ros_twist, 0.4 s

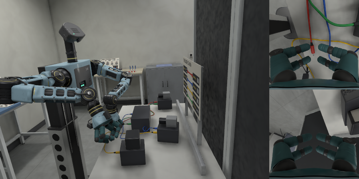R 460 -435 1043, 52 -25 -82, 30 95 -10, 8, tips 19 -12 109, 19 12 109, -19 12 109, -19 -12 109. L 306 -47 876, 1 4 -100, 100 -5 1, 16, tips 19 16 109, 19 -16 110, -19 -16 109, -19 16 109. Base. Camera 728 -1037 1434, -25 93 -26, 97 24 -8

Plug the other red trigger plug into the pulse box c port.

right_twist: {linear: {x: 0.000, y: 0.000, z: 0.000}, angular: {x: 0.00, y: 0.00, z: 0.00}}
right_gripper: {position: 0.008}
right_thumb: {thumb_x: 0.000, thumb_y: 0.000, thumb_z: 0.000}
right_index: {index_x: 0.000, index_y: 0.000, index_z: 0.000}
right_middle: {middle_x: 0.000, middle_y: 0.000, middle_z: 0.000}
right_ring: {ring_x: 0.000, ring_y: 0.000, ring_z: 0.000}
left_twist: {linear: {x: -0.016, y: 0.037, z: -0.055}, angular: {x: 0.00, y: 0.00, z: 0.34}}
left_gripper: {position: 0.016}
left_thumb: {thumb_x: 0.000, thumb_y: 0.000, thumb_z: 0.000}
left_index: {index_x: 0.000, index_y: 0.000, index_z: 0.000}
left_middle: {middle_x: 0.000, middle_y: 0.000, middle_z: 0.000}
left_ring: {ring_x: 0.000, ring_y: 0.000, ring_z: 0.000}
cmd_vel: {linear: {x: 0.000, y: 0.000}, angular: {z: 0.000}}
